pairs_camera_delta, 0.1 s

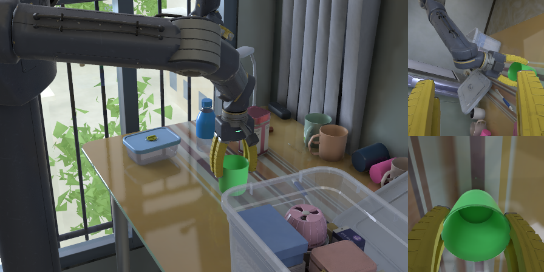R 78 91 1509, 0 90 44, -94 14 -30, 72. L 29 -230 1591, 10 60 -79, -49 72 49, 101. Camera 809, 1 -90 -44

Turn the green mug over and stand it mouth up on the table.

R: position x=+0 y=+0 z=+0 rotation rx=+0.1 ry=+0.0 rz=+0.0 grip=+26 | L: position x=+0 y=+0 z=+0 rotation rx=+0.0 ry=+0.0 rz=-0.1 grip=-1
